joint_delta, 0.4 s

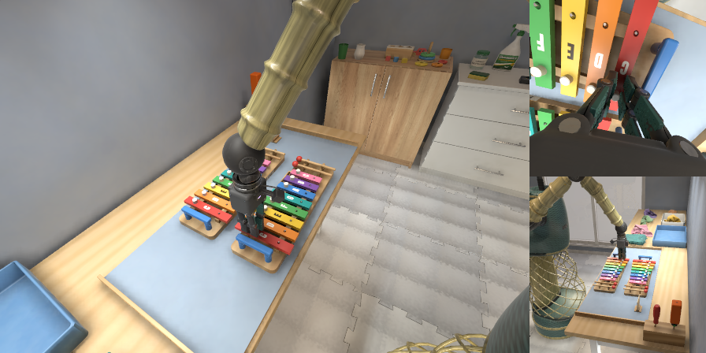R joints 131 0 27 109 -40 -32 47, 667 9 73, 1 0 -100, -13 99 0, 14. Torso joints 592. Base. Camera 371 293 581, 50 -58 -64, -78 -62 -5

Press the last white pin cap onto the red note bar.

R485498497494495504501486 B500500500
